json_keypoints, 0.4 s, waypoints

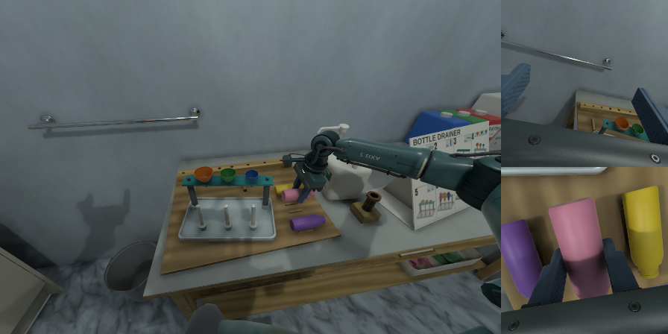R 510 -267 76, 9 19 -98, 100 0 9, 38. L 323 314 525, 98 -11 -17, -10 -99 7, 110. Base. Head -12 36. Camera 115 -18 513, 79 -17 -59, -21 -98 0
{"right": {"points": [499.9, -290.2, 193.8, 481.2, -267.2, 74.0, 539.0, -267.4, 78.9]}, "left": {"points": [205.2, 327.4, 545.1, 316.5, 249.9, 529.4, 329.2, 379.0, 520.9]}, "base": [0.0, 0.0, 0.000], "head": [-0.208, 0.630]}

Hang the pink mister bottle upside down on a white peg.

{"right": {"points": [464.9, -312.8, 241.2, 489.1, -249.3, 138.5, 539.1, -258.3, 159.6]}, "left": {"points": [204.9, 327.4, 545.2, 316.2, 249.9, 529.5, 328.9, 379.0, 521.0]}}
